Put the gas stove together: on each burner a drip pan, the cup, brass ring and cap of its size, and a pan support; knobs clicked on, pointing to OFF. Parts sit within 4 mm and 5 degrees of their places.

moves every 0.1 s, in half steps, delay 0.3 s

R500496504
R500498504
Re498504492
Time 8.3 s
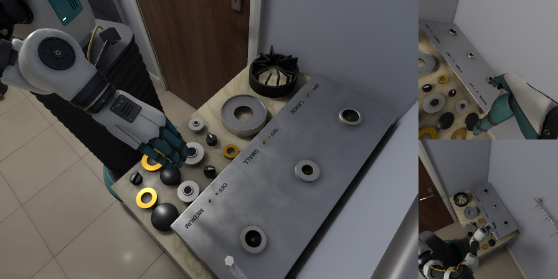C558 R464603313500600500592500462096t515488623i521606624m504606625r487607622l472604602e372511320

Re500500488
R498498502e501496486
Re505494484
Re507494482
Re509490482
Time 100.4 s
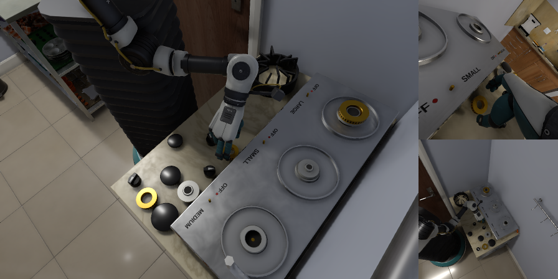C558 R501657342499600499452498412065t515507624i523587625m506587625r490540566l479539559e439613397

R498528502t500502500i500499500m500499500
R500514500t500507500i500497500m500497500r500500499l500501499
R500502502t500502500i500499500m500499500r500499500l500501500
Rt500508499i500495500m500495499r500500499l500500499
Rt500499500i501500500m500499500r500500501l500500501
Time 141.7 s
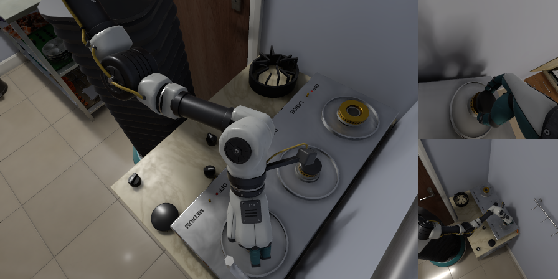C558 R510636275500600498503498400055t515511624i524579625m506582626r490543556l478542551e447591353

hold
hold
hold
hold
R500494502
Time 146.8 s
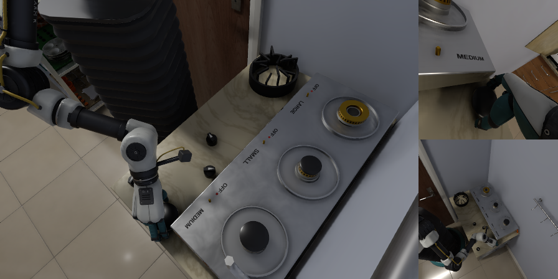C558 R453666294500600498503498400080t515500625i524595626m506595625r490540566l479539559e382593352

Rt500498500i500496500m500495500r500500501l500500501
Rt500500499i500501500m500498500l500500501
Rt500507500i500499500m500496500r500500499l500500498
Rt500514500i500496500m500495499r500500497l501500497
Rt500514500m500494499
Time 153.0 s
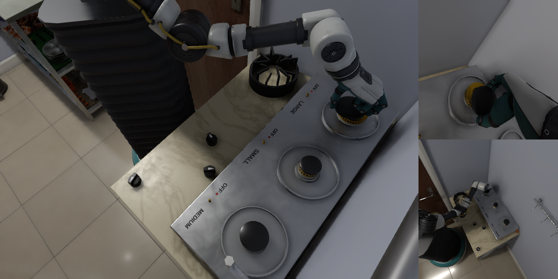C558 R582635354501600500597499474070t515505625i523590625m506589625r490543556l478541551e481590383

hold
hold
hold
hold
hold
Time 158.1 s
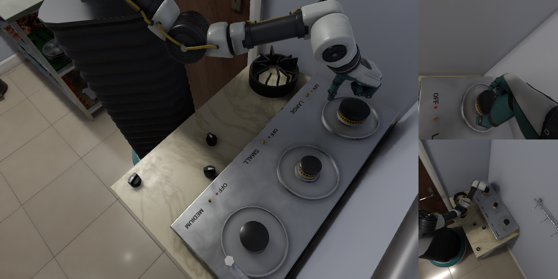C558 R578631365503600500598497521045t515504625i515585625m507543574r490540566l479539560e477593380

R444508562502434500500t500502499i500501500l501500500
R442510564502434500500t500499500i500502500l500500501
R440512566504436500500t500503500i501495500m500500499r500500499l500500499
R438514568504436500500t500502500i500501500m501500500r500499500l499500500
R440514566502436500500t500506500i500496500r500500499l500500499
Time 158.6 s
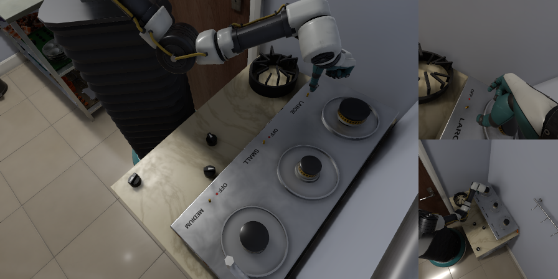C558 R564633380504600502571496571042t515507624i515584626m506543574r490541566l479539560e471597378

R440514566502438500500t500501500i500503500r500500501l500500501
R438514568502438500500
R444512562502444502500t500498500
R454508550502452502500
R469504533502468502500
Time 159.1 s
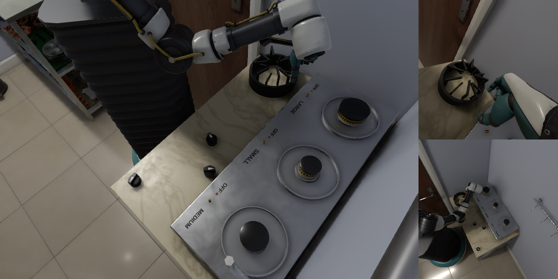C558 R549638397502600506522494597038t515510625i515583626m507543574r490540566l479539560e469601383

hold
R496498504500496500500
hold
R498496502
R498498502
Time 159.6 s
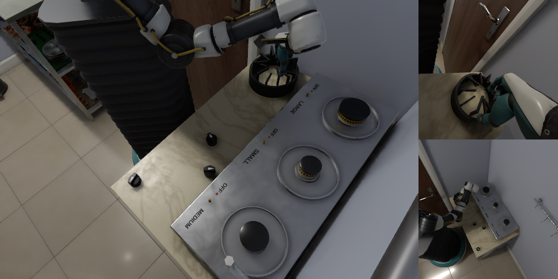C558 R542640404500600507497493600039t515509625i515584626m507543574r490540566l479539560e469602388

R498514502
R498530502498500502500
R498532502
R498522502
R498510502
hold
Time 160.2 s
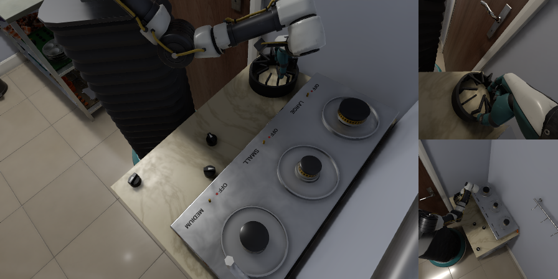C558 R542644404499600507497493600039t515509625i515584626m507543574r490540566l479539560e470602389

hold
hold
Rt500505500i500496500
hold
Ri500496500
Rt500503500i500495500
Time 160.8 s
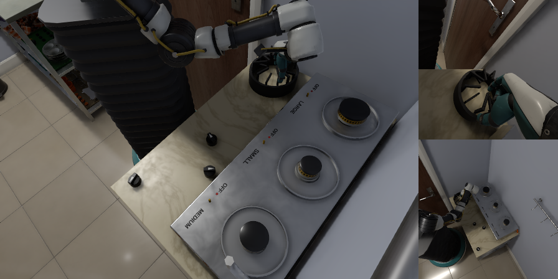C558 R542646404499600506497494600038t515510625i515583626m507543574r490540566l479539560e469602390

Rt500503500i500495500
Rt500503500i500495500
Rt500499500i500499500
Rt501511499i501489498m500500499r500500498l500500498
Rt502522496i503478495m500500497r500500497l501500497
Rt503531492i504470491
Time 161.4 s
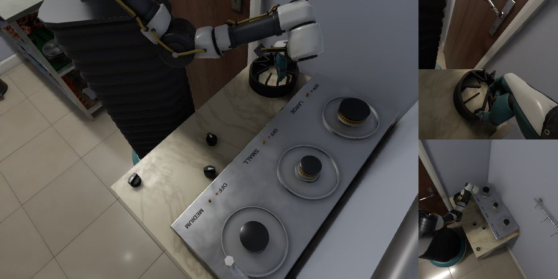C558 R542646404499600506497494600028t515516625i516575625m507544573r490540565l479539558e469602390

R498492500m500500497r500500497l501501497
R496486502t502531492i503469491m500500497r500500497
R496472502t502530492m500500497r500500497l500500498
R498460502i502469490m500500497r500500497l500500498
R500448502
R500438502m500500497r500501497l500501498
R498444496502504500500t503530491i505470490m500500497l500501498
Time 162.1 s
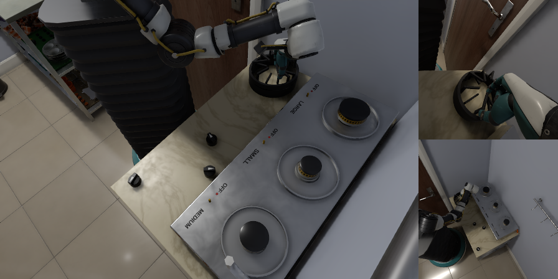C558 R542643404499600506497494600027t515518624i516575626m507544568r490540560l479540555e469602389

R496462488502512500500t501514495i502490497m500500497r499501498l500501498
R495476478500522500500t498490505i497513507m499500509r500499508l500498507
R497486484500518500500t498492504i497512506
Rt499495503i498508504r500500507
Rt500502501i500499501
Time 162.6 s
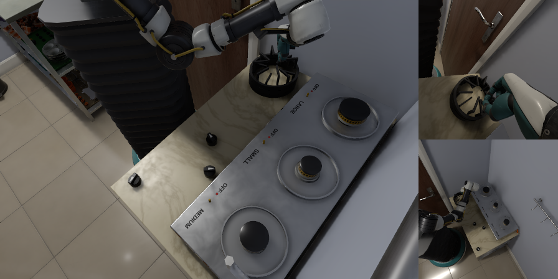C558 R542631401500600507505493600000t516539621i518552621m506543566r490541559l479540554e468602385

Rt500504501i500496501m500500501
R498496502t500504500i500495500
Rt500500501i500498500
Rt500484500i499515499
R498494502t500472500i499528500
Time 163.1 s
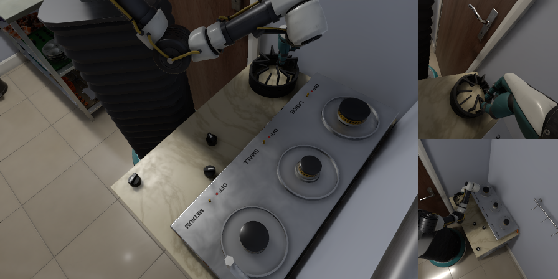C558 R542631400500600507509493599000t515537624i516557626m506543574r490540566l478539560e467602384

hold
R498494502
hold
Rt500499500
hold
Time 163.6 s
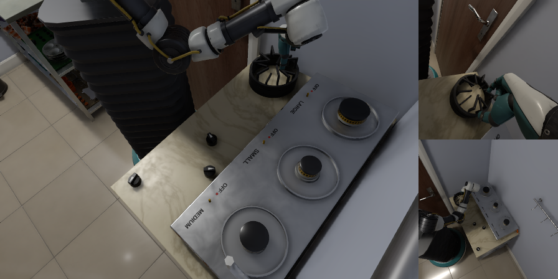C558 R542631400500600507509493599038t515510625i515583626m506543575r490540566l478539560e467602383

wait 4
R498514508500496500500
R499530514500492500500
R499540520500486500500
R499538520500486498500
R497524514500490500500
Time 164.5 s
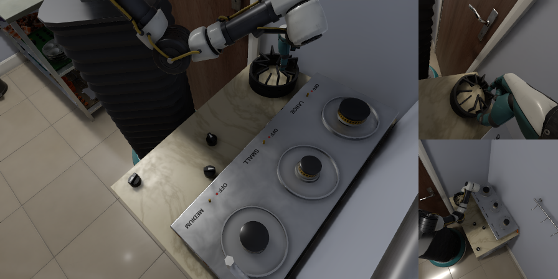C558 R542633401500600507507493600039t515509625i515584626m506543575r490540566l478539560e468602385

R496508506
hold
hold
R498512502498500498500
R498528502
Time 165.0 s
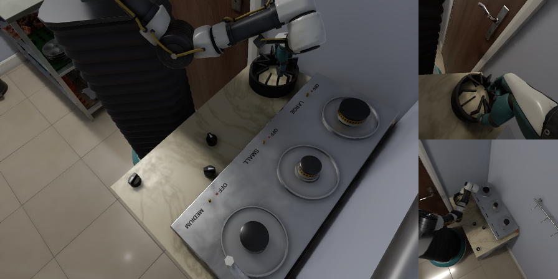C558 R542640404499600507499493600039t515509625i515584626m506543575r490540566l478539560e469602388

R498532502
R498524502
R498510502
R498502502
hold
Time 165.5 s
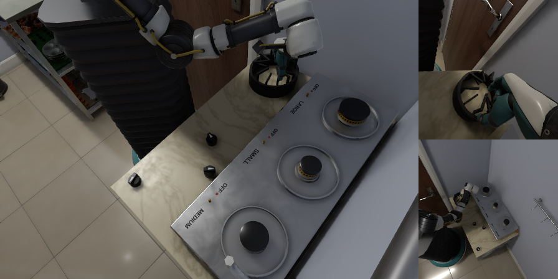C558 R542645404500600506499494600039t515509625i515584626m506543575r490540566l478539560e468602389

hold
Rt500505500i500496500
hold
Ri500496500
Rt500503500i500495500
Rt500503500i500495500
Rt500504500i500494500
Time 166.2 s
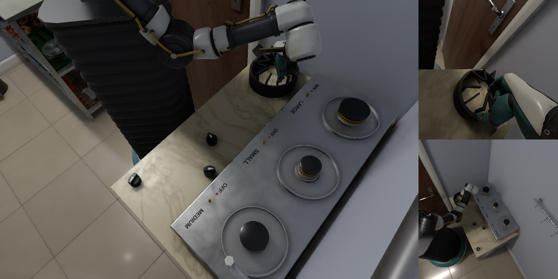C558 R542647404500600506499494600033t515514625i515580626m506543575r490540566l478539560e468602389

Rt500504500i500499500
Rt501505499i501493499
Rt501516497i502482496m500500497r500500497l501501498
Rt502527493i503471492
R498492502t502530492i503469491m500500497r500500497l501500497
R498484502t503530492i504469491m500500497r500500497l501500497
R498472502t503530492m500500497r500500497
R498460502m500500497r500500497l500500498
R498448502m500500497r500500497l500500498
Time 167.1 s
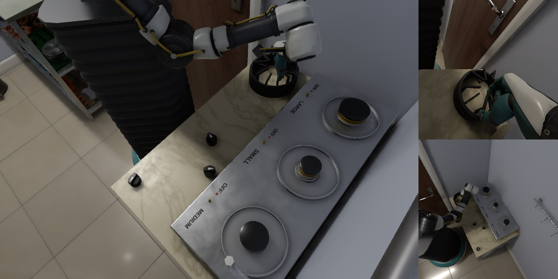C558 R542646404500600506499494600027t514518624i514575625m506543571r490540563l479539557e468602389

R498438502
R498442496502506500500m500500497r500501497l500501498
R495456484502514500500
R495470470502524500500m501501497l500501498
R493474462502532500500
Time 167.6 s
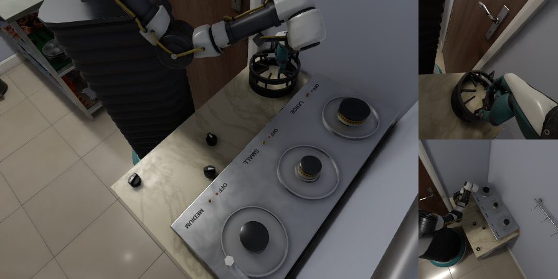C558 R542635404500600506499494600027t515518624i516575626m506543566r490540559l479539554e469602388

R490476458502538500500r499501499l500501499
R488476458502540500500
R491478460502540500500
R491478462502540498500
R491480462502540498500
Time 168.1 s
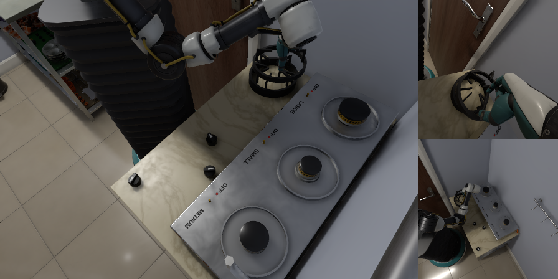C558 R541629395502600506525494597027t515518624i516575626m507544563r490542556l478541551e460604376

R489480460502540498500
R489480460500540500500
R489480462500540500500
R489480466502540498500
R487480466502540498500
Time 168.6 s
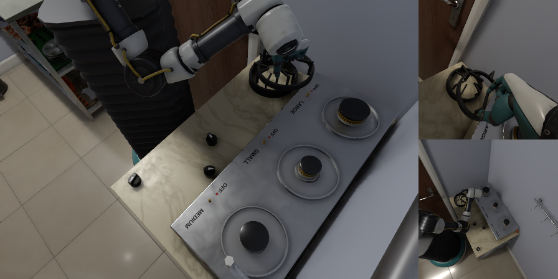C558 R539625384504600505558493581027t515518624i516575626m507544563r490542556l478541551e449603363

R487480466500540498500
R487480464500540498500
R487482466500542498500
R487482466502540498500
R489482466502540498500
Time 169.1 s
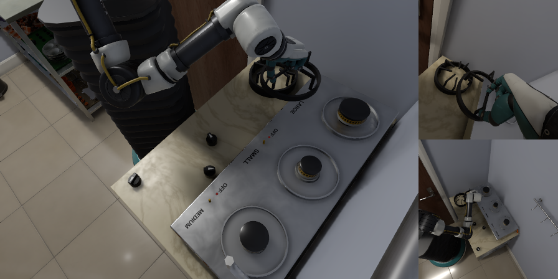C558 R536621374506600504583493555027t515518624i516575626m507544563r490542556l478541551e438600353

R489482466500540500500
R487482466500542500500t504530492r500501499
R487482466500542498500
R487482466500540498500
R487484466498540498500
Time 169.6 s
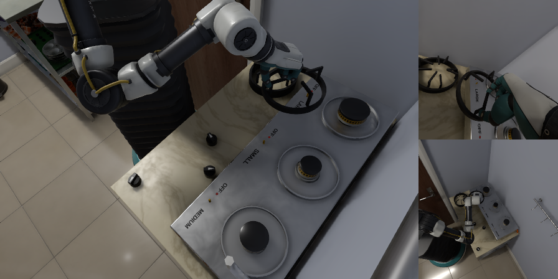C558 R533618364507600502597493522027t515518624i516575626m507544563r490542556l478541551e430597347

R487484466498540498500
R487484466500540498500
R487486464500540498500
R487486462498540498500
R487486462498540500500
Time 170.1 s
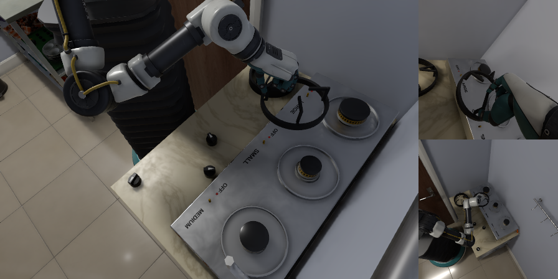C558 R530615354508600499599492485027t516518624i516575626m507544563r490543556l478541551e426594344

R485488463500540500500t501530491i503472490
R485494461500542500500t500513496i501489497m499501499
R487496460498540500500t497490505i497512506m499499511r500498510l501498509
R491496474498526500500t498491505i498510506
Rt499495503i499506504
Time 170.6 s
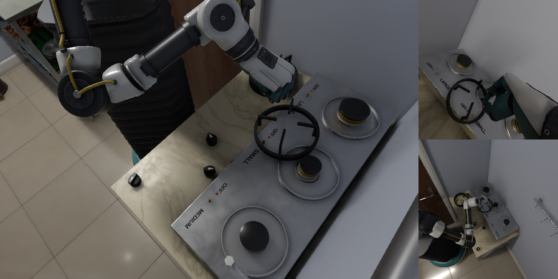C558 R526612344508600496587491451000t517541619i518551619m507544563r490543556l478541551e426593342

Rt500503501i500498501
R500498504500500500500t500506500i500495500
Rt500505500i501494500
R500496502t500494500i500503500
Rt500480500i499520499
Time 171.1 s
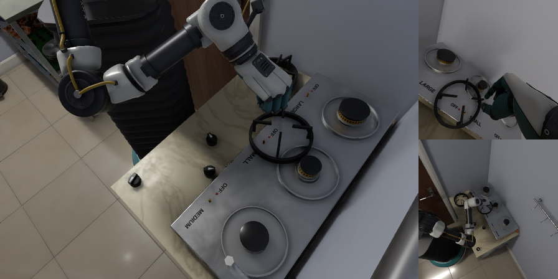C558 R524612339507600494578491438000t515536624i516558626m506543574r490541566l479539560e426593343

R502494502t500472500i499529499
R502494504
hold
hold
hold
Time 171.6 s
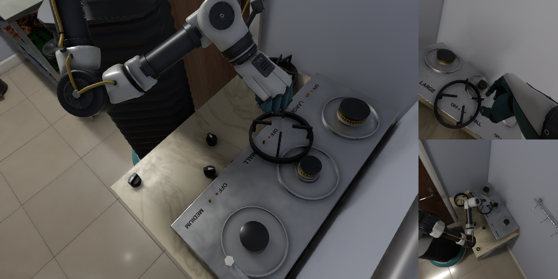C558 R524611339507600494578491438029t515516625i515578625m506543574r490541566l479539560e426593342

hold
hold
hold
R502498504
hold
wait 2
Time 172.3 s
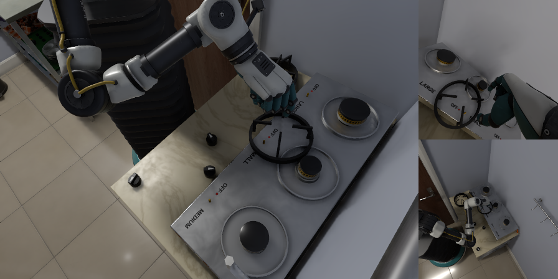C558 R524611339507600494578491438039t515509624i515584625m506543574r490541566l479539560e427593343

R506506508500512500500
R513516516500526500500
R517526527500538500500
R519530533500546502500
R523536537500554502500
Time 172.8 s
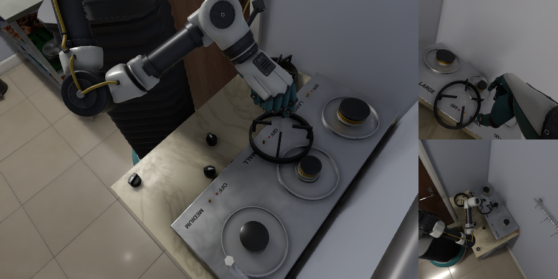C558 R525613340507600494575491434039t515509624i515584625m506543574r490541566l479539560e431601352

R525540537500560502500
R523540539500562502500
R523538539500562500500
R519534533500552500500
R515526525500542500500
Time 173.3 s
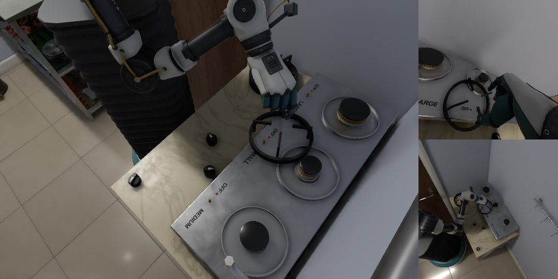C558 R531622348503600493537492408039t515509624i515584625m506543574r490541566l479539560e450611386

R509514516500526500500
hold
hold
R496496502
hold
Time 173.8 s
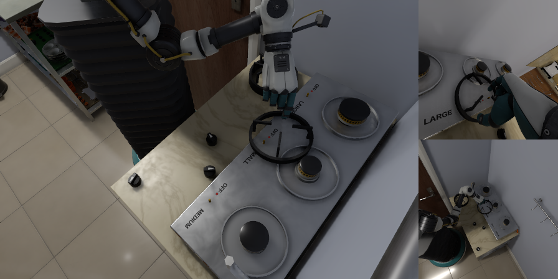C558 R535629354500600493501493400039t515509624i515584625m506543574r490541566l479539560e459609396

hold
hold
R498496500
R496496500
hold
hold
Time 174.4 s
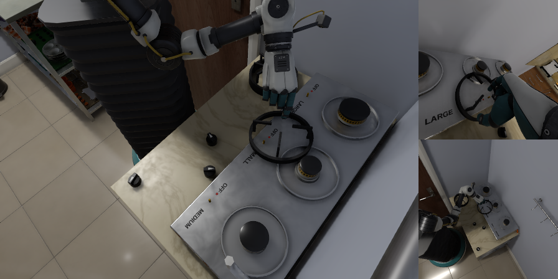C558 R535629354500600493501493400039t515509624i515584625m506543574r490541566l479539560e459609396

hold
R504498504496516500500
R510502506490532500500
R514508507486540501500
R514514507488536502500
R508520504492524500500
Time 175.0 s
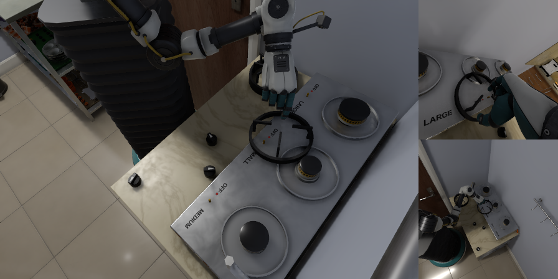C558 R535630354499600491494491401039t515509624i515584625m506543574r490541566l479539560e462607397

R500522502
R496520502
R498512502
R500504502
hold
